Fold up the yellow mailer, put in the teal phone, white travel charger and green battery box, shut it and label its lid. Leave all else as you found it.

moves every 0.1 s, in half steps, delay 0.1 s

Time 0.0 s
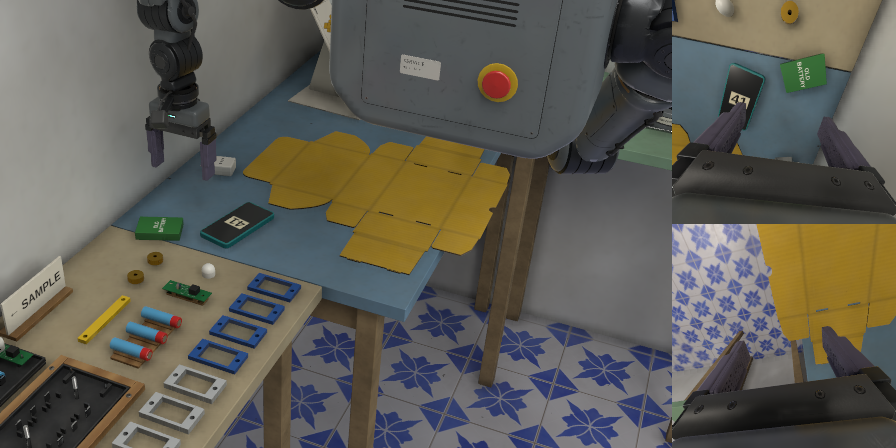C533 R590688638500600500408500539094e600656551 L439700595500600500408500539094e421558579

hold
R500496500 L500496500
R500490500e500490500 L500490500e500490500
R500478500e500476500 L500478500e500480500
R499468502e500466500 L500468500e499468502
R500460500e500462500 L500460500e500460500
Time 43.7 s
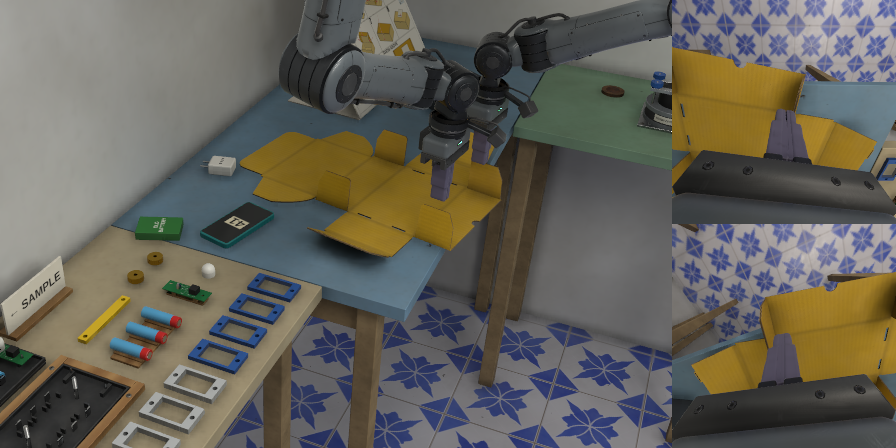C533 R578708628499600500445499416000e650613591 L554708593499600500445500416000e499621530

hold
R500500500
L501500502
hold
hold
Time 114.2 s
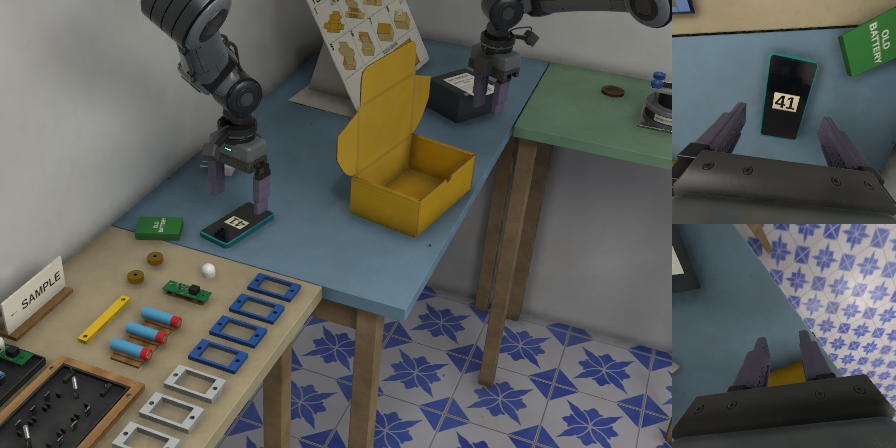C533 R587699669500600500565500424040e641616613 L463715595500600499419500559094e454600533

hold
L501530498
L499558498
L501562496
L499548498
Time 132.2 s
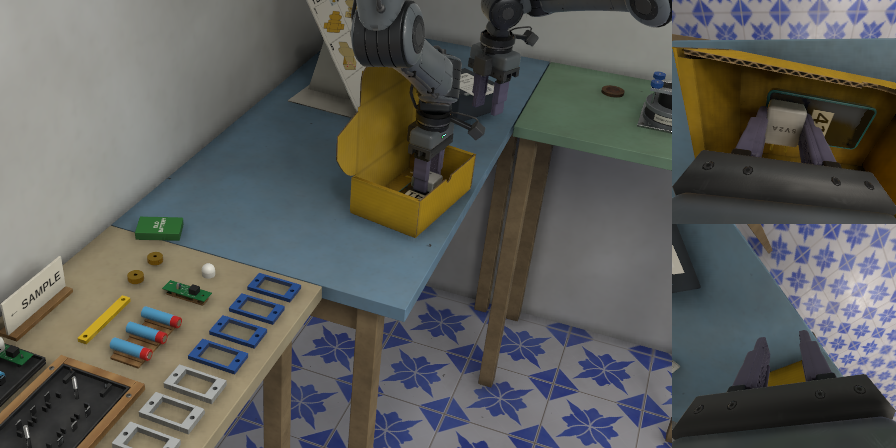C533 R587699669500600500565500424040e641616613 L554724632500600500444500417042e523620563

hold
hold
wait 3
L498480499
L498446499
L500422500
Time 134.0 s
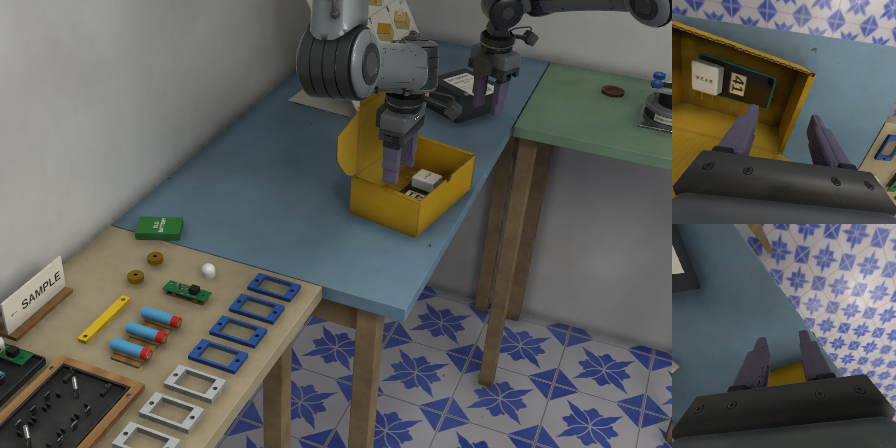C533 R587699669500600500565500424040e641616613 L535701600501600500456500410064e504615523

L431492417499488502500e514446410
L420496435500488500500e533448424
L406500456500488500500e553458448
L398504479500488500500e565478480
L395508499500488500500e567502514
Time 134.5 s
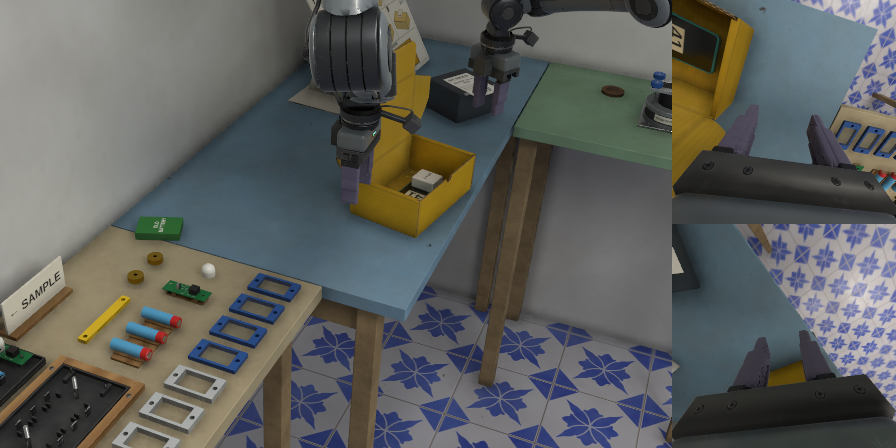C533 R586699668500600500565500424040e641616613 L513700581500600500467500405064e510602502

L390510510499488502500e560522541
L390512516499488502500e545534557
L390514516500488500500e525542569
L391516514500488500500e508544572
L393520513499488502500
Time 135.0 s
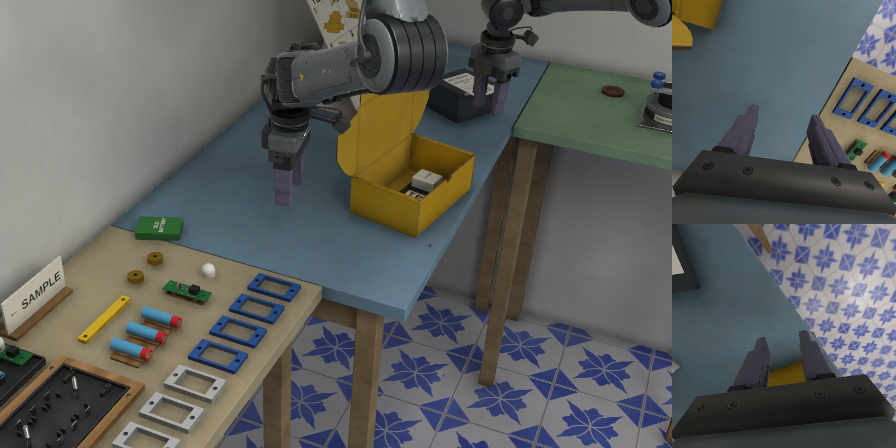C533 R587699669500600500565500424040e641616613 L484703583501600500478500402064e524608513

L394522511499488502500
L392522510500488500500
L392524508500486500500
L392524510499486502500
L392524508499488502500
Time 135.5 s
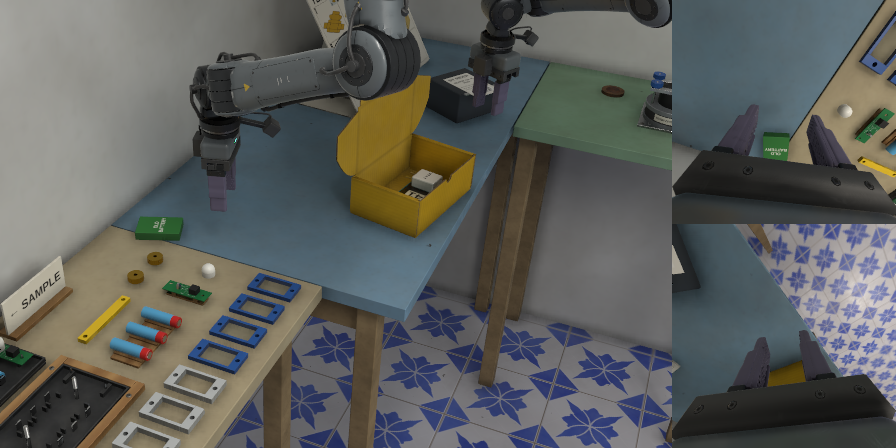C533 R587699669500600500565500424040e641616613 L454709586501600500490500400064e516618533

L398522508499488502500
L405522508500488500500
L430516506500492500500
L466504503499496502500
hold
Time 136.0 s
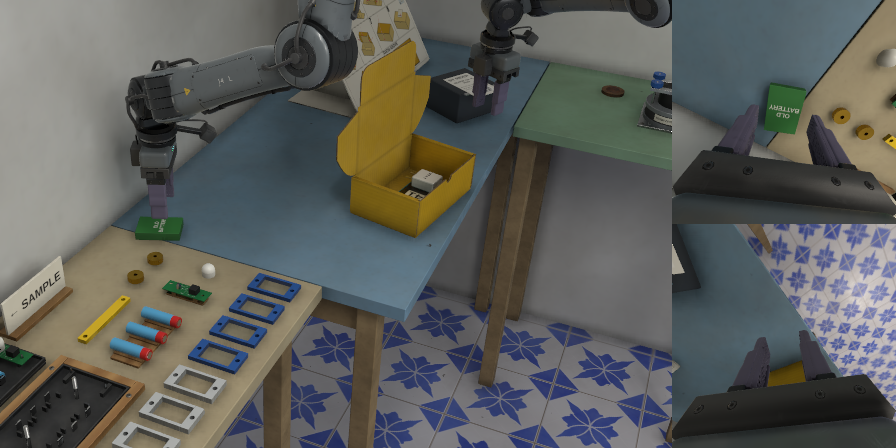C533 R586699669500600500565500424040e641616613 L428715589501600500501500400064e496621546

hold
hold
L499530502500500500516
L500560500
L500562500
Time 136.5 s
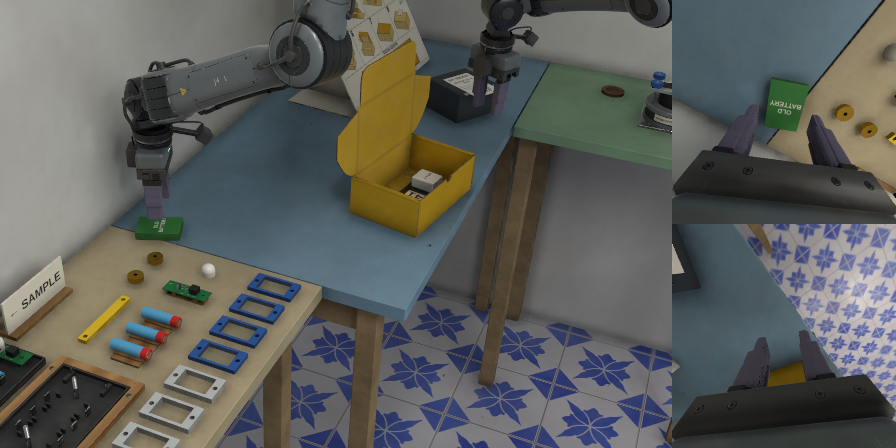C533 R587699669500600500565500424040e641616613 L428718589500600500501500400064e494621547

L498548499500502500500
L500526500
hold
hold
hold
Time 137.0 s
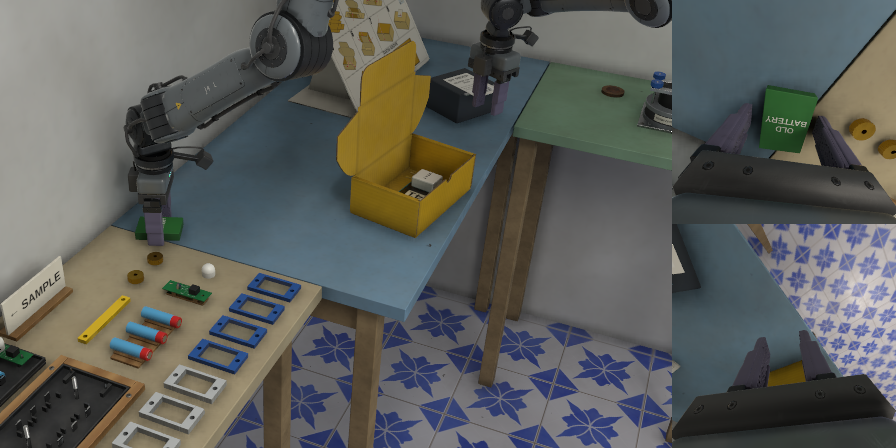C533 R587699669500600500565500424040e641616613 L427728589500600500501500400080e488620550

hold
hold
L500500500500500500469
hold
hold
L500500500
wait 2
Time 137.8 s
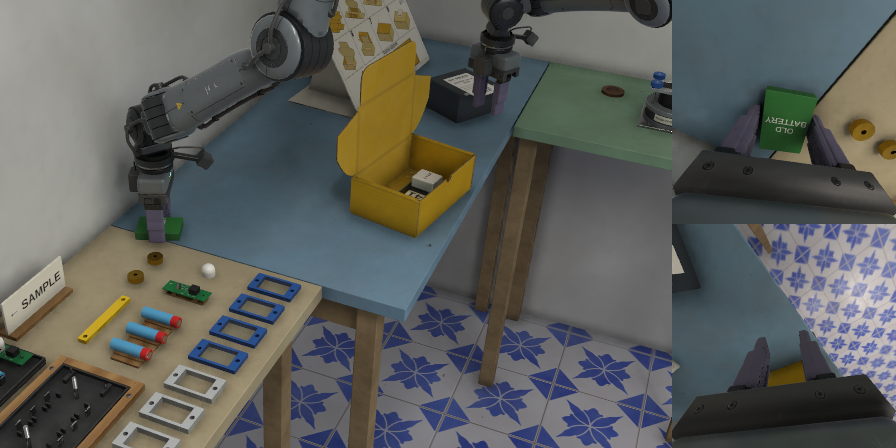C533 R587699669500600500565500424040e641616613 L428728589500600500501500400055e488620550

hold
L500500500500500500492
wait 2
L500478500
L508456500
L545454495500508500500e555502459
L585462494500518500500
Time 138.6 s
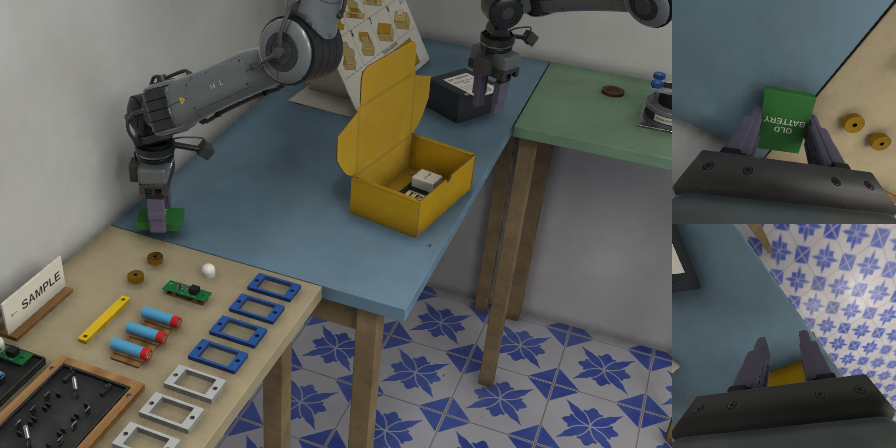C533 R586699669500600500565500424040e641616613 L429722589500600500500500400054e492620548

L605466493500520500500
L607466493500520500500
L607466495501520498500
L607466493501522498500
L605466495500522500500
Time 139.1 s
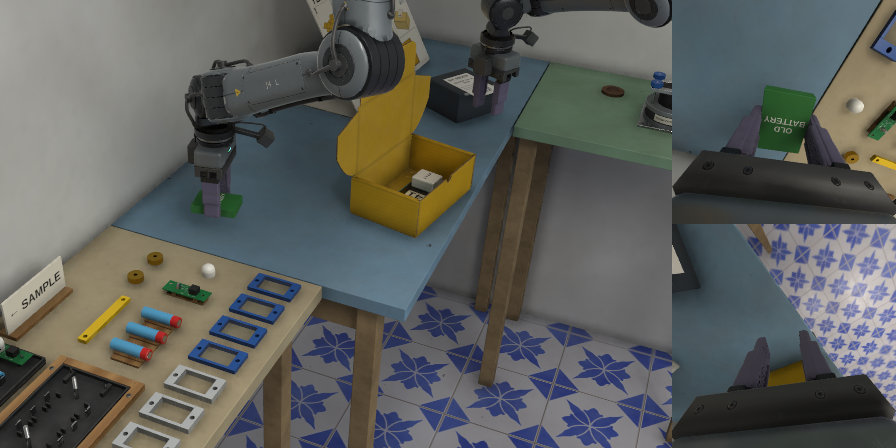C533 R587699669500600500565500424040e641616613 L457712587500600500481500402054e512618532

L603466492500520500500
L605468493501520498500
L605472493501520498500e498462429
L605476493500520500500e472462428
L606480491500520500500
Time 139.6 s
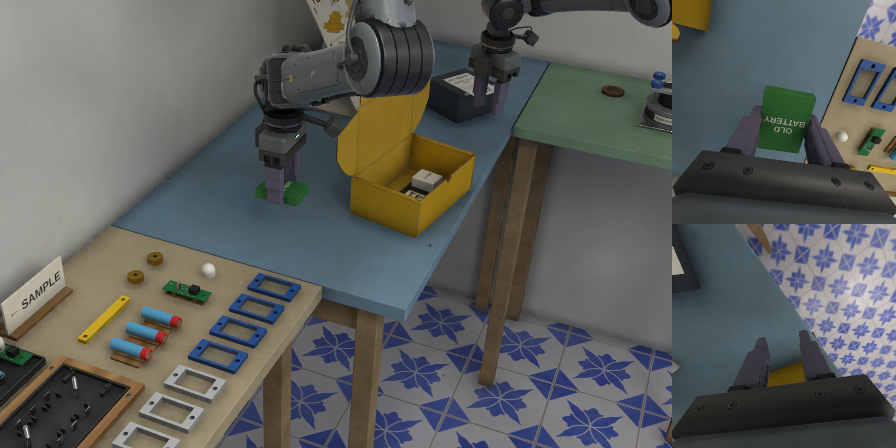C533 R587699669500600500565500424040e641616613 L486703585500600500462500408054e520609513

L612484493501520498500
L611486496501520498500
L608490512500518500500
L603496532500516500500
L591500553
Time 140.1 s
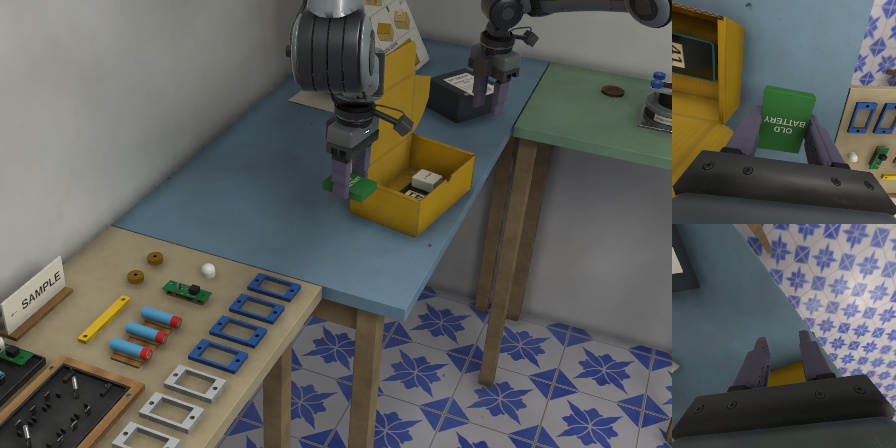C533 R586699668500600500565500424040e641616613 L516699585499600500446500416054e502604504

L580502571
L570506585
L563508591
L557506588
L548504575
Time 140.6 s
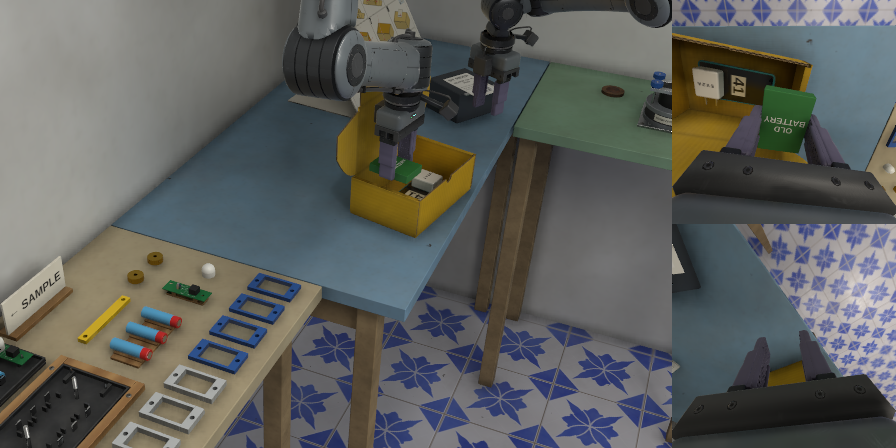C533 R587699669500600500565500424040e641616613 L536701606500600500444500417054e500617527

L529502545
L508500515
hold
hold
L500536500
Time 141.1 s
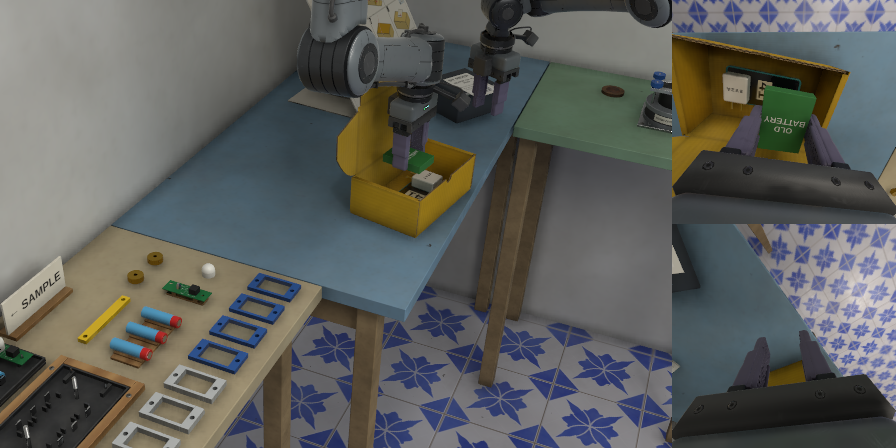C533 R586699669500600500565500424040e641616613 L542701614500600500444500417054e505620538

L500572500e530502510
L501584498500502500500
L498576499
L500562500
L502544501
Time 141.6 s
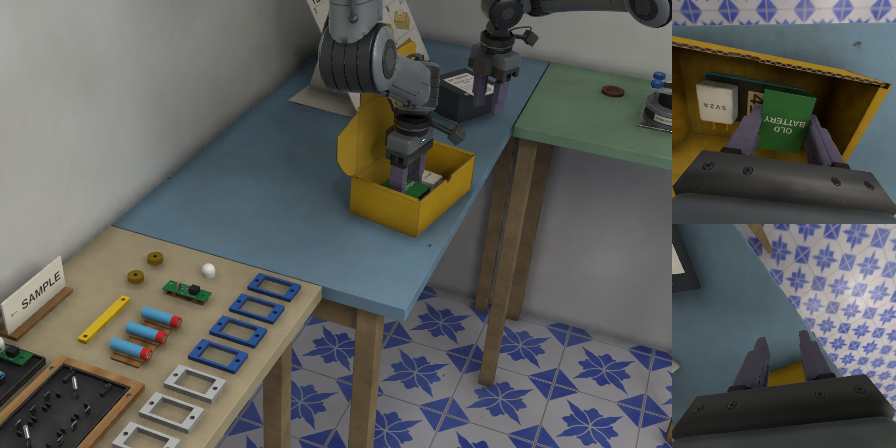C533 R587699669500600500565500424040e641616613 L541720614500600500443500418054e512621541

L500522500
hold
hold
L500500500
L500500500500500500511
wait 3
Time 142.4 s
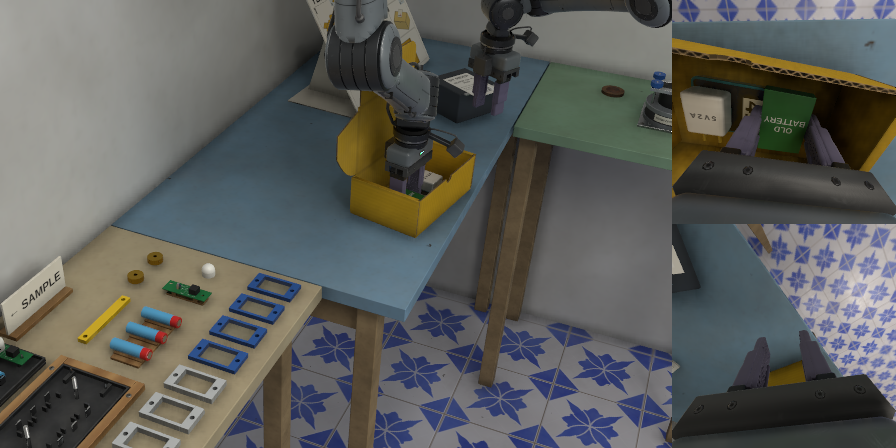C533 R587699669500600500565500424040e641616613 L542724614500600500443500418054e514621544

hold
hold
hold
hold
L500494500
L500464500
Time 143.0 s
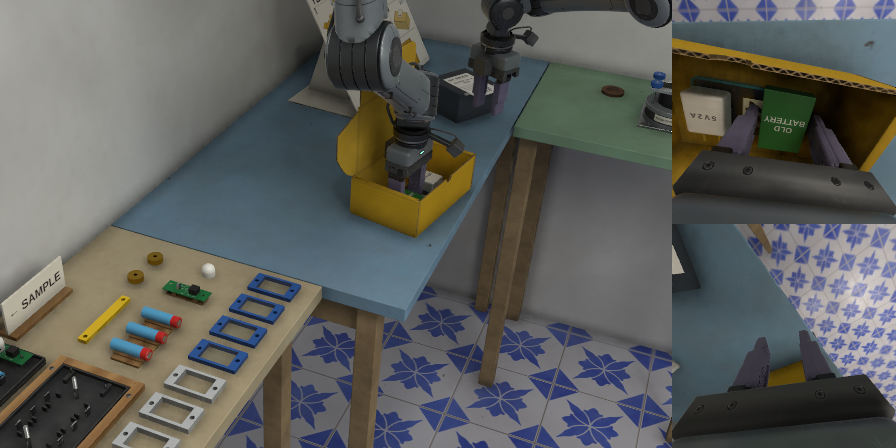C533 R587699669500600500565500424040e641616613 L542724614500600500443500418065e514621544

L500432500
L498418499
L497420495500506500500
L484444469500536500500
L468472440498568499500
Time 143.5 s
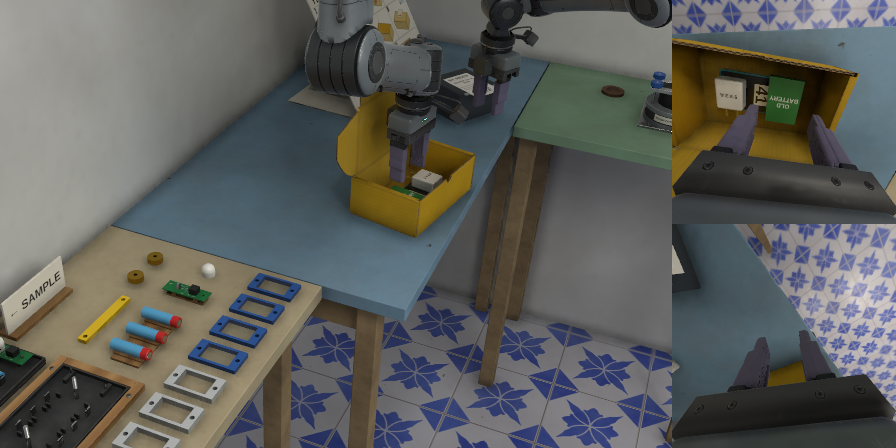C533 R587699669500600500565500424040e641616613 L541706613500600501439501421065e507620537

L460486423498584499500
L462486426500586500500
L461484428500586500500
L461486428500584500500e416462465
L464486432500584500500
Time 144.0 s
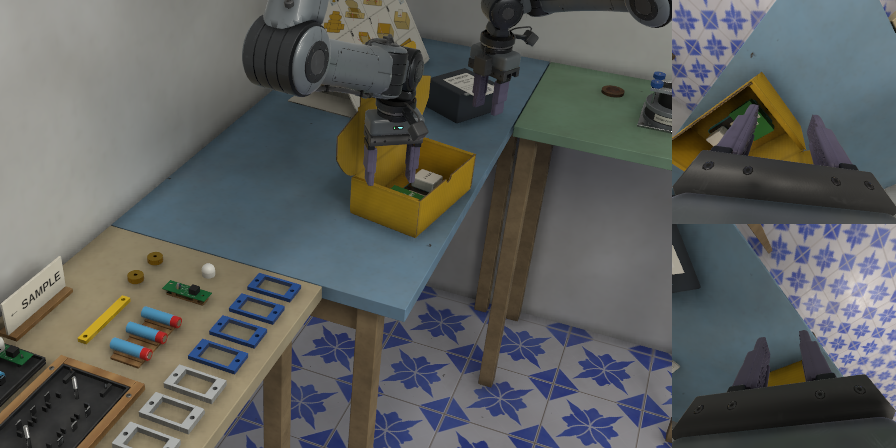C533 R587699669500600500565500424040e641616613 L531701593500600500401500488065e487613523

L469488444500578500500
L484494467498548499500
L496498491498516499500
L502500501
hold
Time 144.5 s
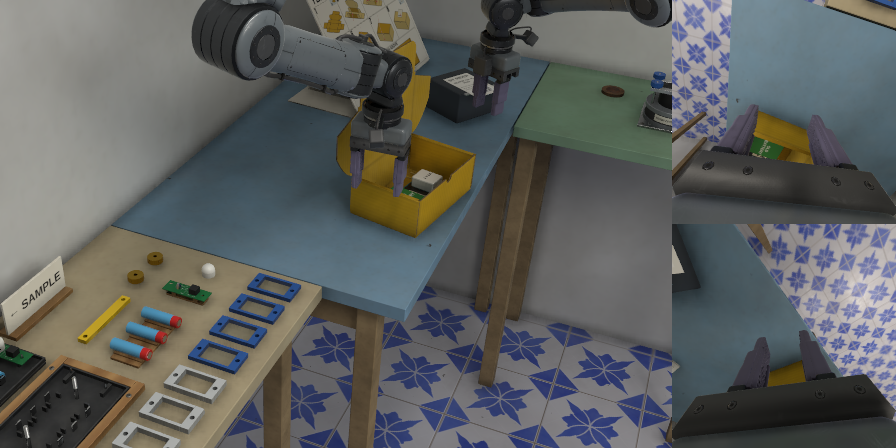C533 R587699669500600500565500424040e641616613 L525699583500600500406500534065e472606521

hold
hold
B499499503
B495497511
B489495522
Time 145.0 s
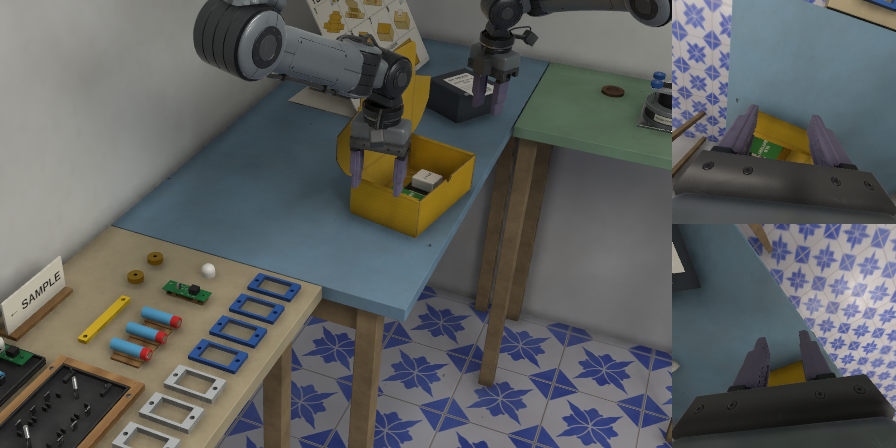C533 R586699669500600500566500424040e641616614 L525699583500600500405500532065e473606520

B483492533
B478489543
B473486552
B469484560
B466482567
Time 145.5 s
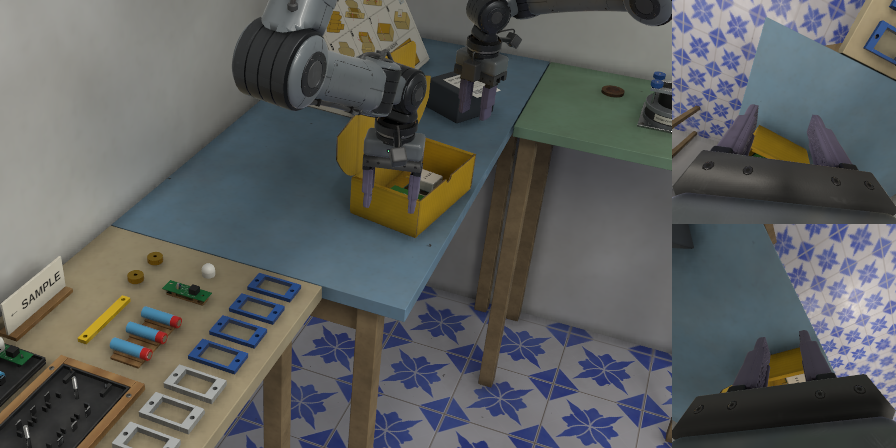C533 R578699661500600500577500436040e640616615 L531699567500600499402500517065e487606499

B465480572
B463479576
B462479577
B462479576
B463479574
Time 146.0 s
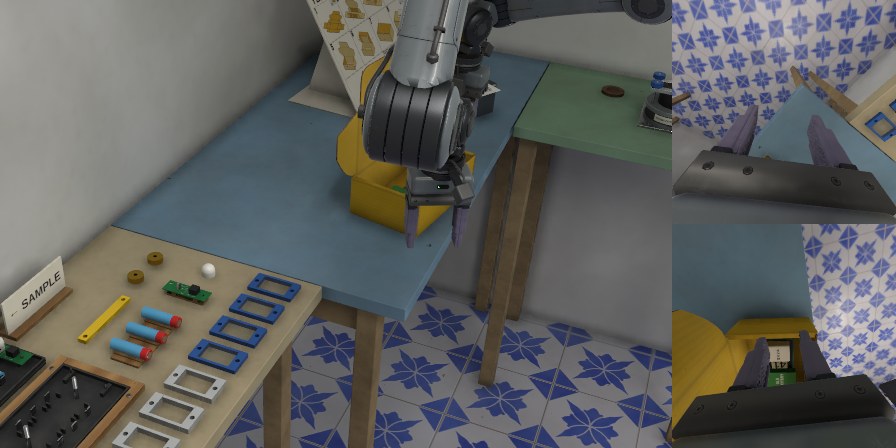C533 R566699643500600500592500460040e639616617 L548699540500600499401500489065e523606463

B465480571
B468482565
B471485558
B475487550
B480489541
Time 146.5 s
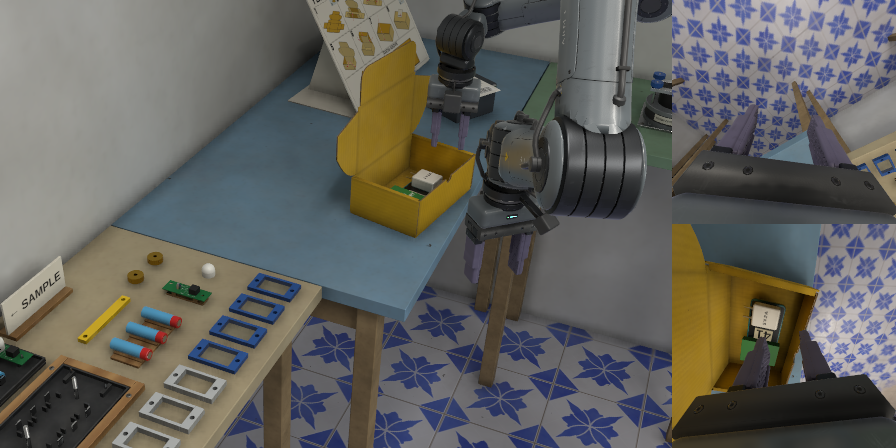C533 R561699626500600500599500484040e638616619 L569699521500600500407500464065e566606440

B485492530
B490495519
B496498509
hold
hold
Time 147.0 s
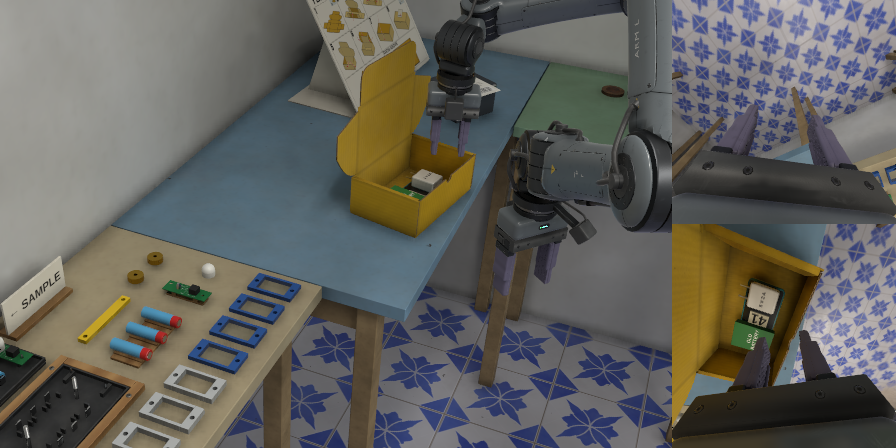C533 R560699620500600500600500492040e637616619 L577699516500600500410500457065e584606435

hold
hold
R509494529500506500497 L468494535500512500473
R516488558498514499497 L436490568502526501500
R518484573498516501500 L423488585502530499500
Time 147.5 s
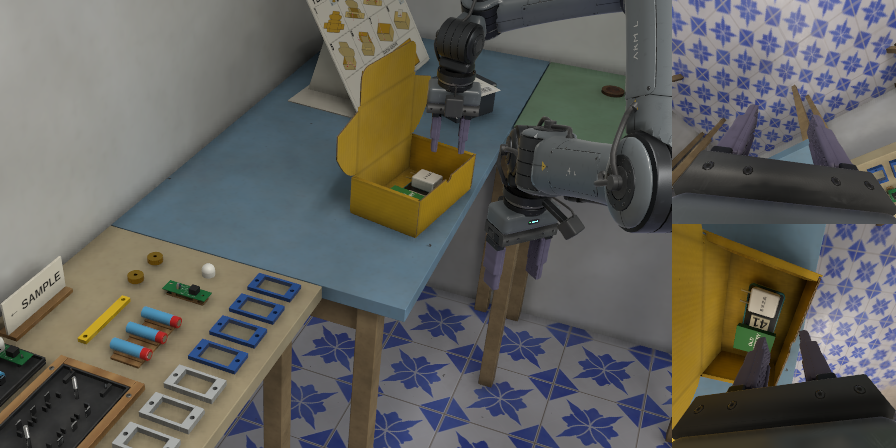C533 R561698624500600500599500489040e637616620 L571698521500600500407500463065e584608437

R517484567498516501500 L425488579501530498500
R520486565500516500500 L427488578500530500500
R517486569500516500500 L425486579502530501500
R517486567498516499500 L425486579502528501500
R519486567498516499500 L427488580502528501500
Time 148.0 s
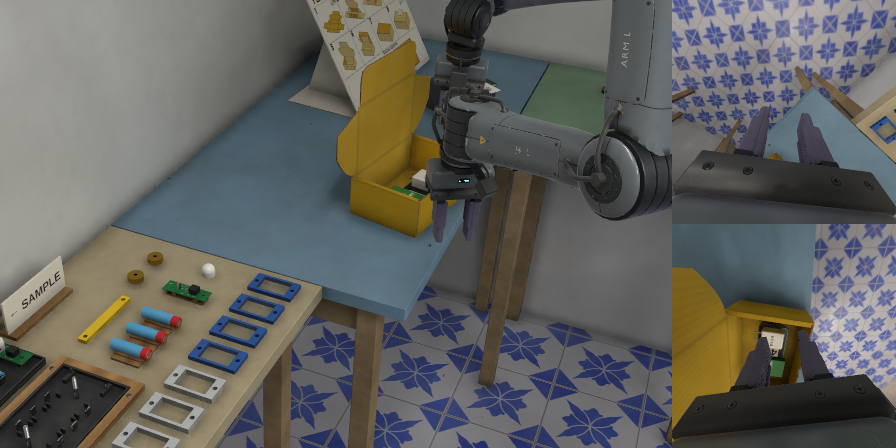C533 R566694643499600498596501473037e640613626 L551695544501600501400502491038e586619462

R515486566498518501500 L427488580502530501500
R511484567499518502500 L427486578502530501500
R503482565500516500500e485488519 L427486578502528501500
R496480563498516499500 L426488577502528501500
R485478558498516499500 L426486577502530501500
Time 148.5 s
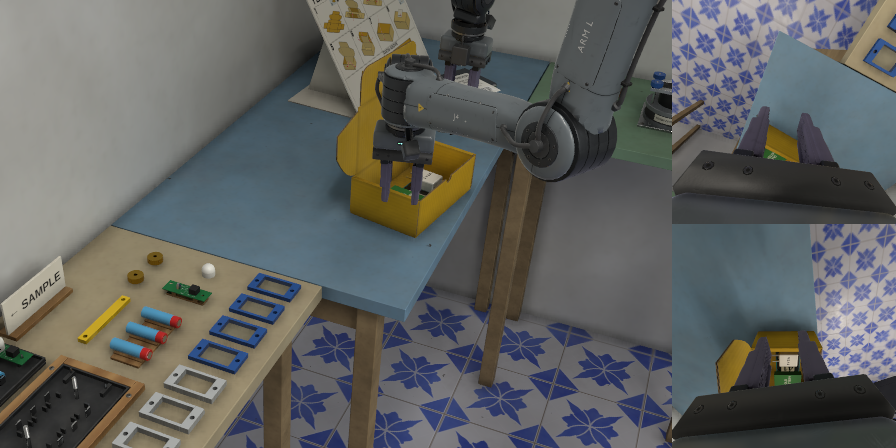C533 R569690661498600497591501458037e639610632 L532691566502600503402501519038e573622488

R475476555498516499500 L425484579502530501500
R463476544498516499500 L424480575502528501500
R457480528498514499500 L425476571502528501500
R460490504500510500500 L429472564502530501500
R468498487500506500500 L439470556504528501500
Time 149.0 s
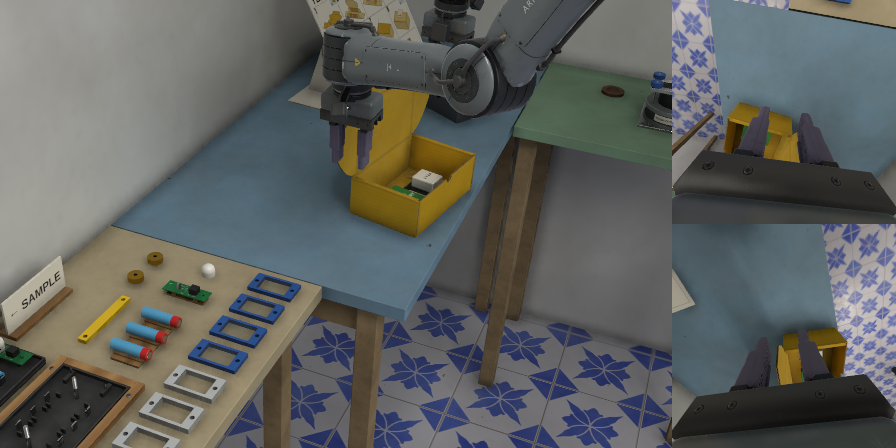C533 R560684673498600495584499446037e628604638 L511686587503600503411501546038e552612510

R476504475 L476486550502516501500
R479506470 L512502547
R480506468 L530510543
R481506470 L527508538
R488502482 L514504524
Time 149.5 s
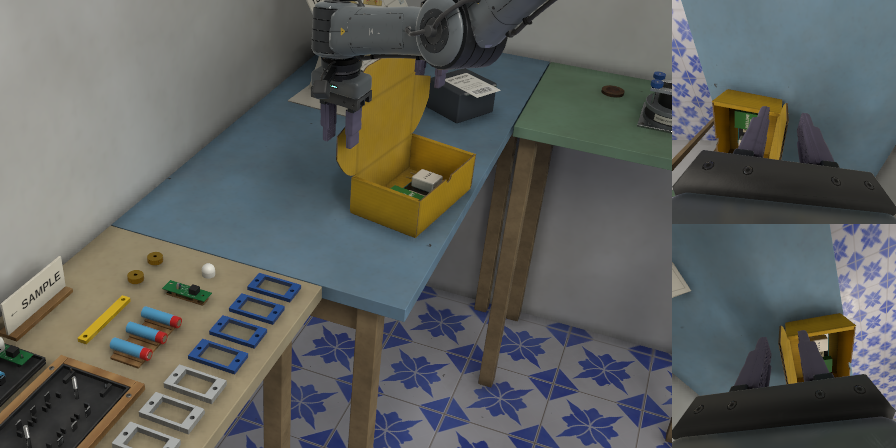C533 R554685666498600495583499444037e623604636 L509685600503600504416500555038e544603523

R497500495
hold
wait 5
R499500502500500500463 L500500500500500500462
hold
hold
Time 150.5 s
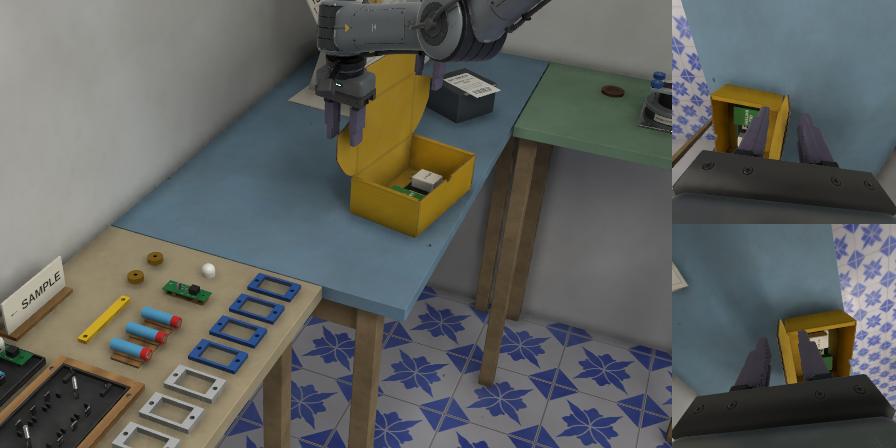C533 R553685664498600495583499444037e622605635 L511685602503600504416500555038e544601526

hold
hold
hold
hold
hold
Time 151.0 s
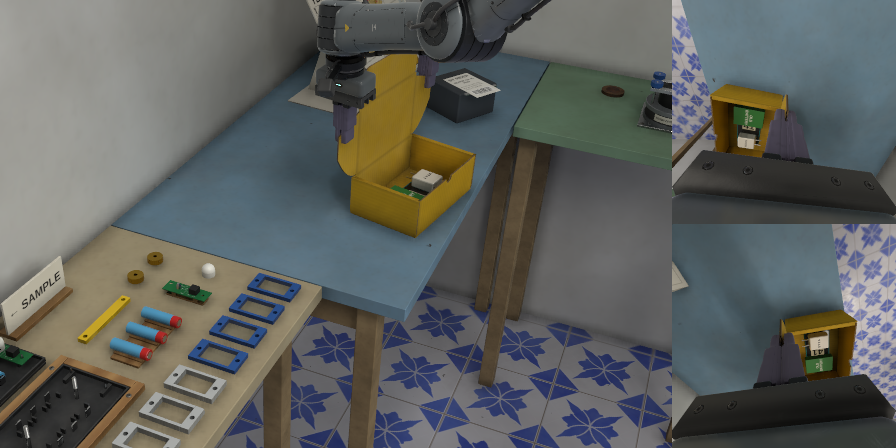C533 R553685665497600495583499444003e622605635 L510685602503600504416500555002e544601526

hold
hold
R510500494501514502500 L509500496503488503500
R516500488504528507500 L517502492505474505500
R524504480505540512500 L526504486510460509500
R523502477504550516500e571542451 L531504485514450510500
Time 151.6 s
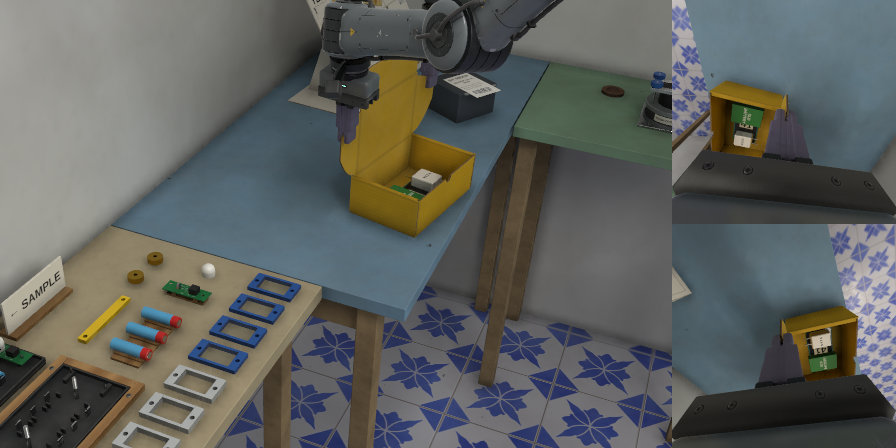C533 R554685663494600498577503436002e627608632 L512685601500600506411497546002e547605522

R524506473502558517500 L535506486514444508500
R522506473498562516500 L535506493517440505500
R515504473494562515500 L531506500516438500500
R507502473491562512500 L526504503516438496500
R501502473489562511500 L525502507514440493500
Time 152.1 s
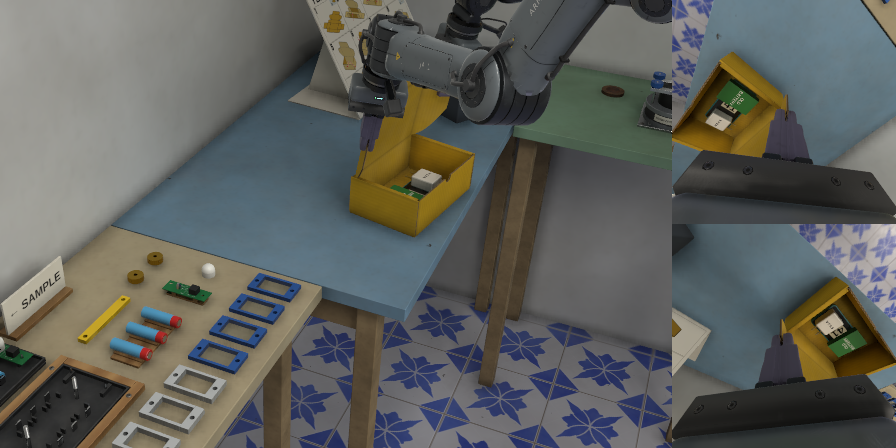C533 R560686657482598507531512406002e645617618 L521686598487598514401488493002e558615507

R498502475489562511500 L524502511516440494500
R498502475489562511500 L523504514516440496500
R497502474491560510500 L521502516516440496500
R492500477492558508500 L518502517514442495500
R491500479492554506500 L516502517509448496500
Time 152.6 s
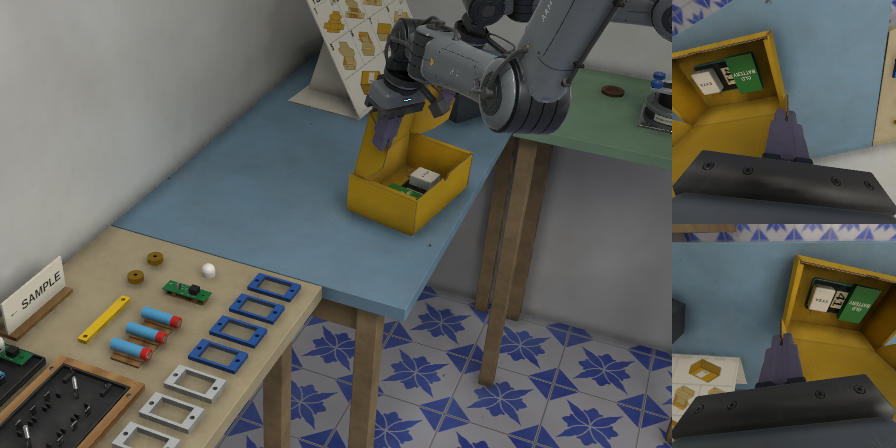C533 R560687649478597512472506404002e651620606 L527687601481597516422495438002e564617507

R492500483493544504500 L510500515507458496500
R495502488497532505500 L508502510506468500500
R503508488505516514500 L510508501510484511500
R514514487513504522500 L515516492515494521500
R523522485519500528500 L523524483519498528500
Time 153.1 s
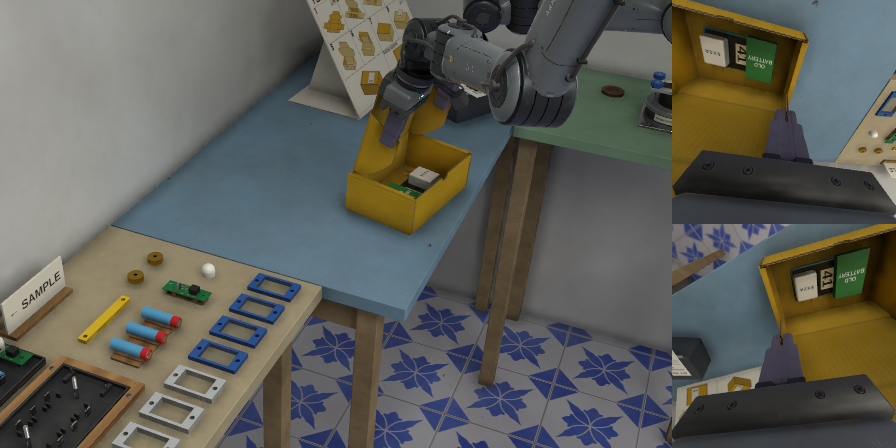C533 R559687645475595517440499420002e655621602 L530687604475595516448501415002e567617510

R523526485521500530500 L523528483520500532500
R521530485522500533500 L523532485522500535500
R518532486524500535500 L520534487524500535500
R518532486524500535500 L518536486524502535500
R515532490522500533500 L516536488522502535500
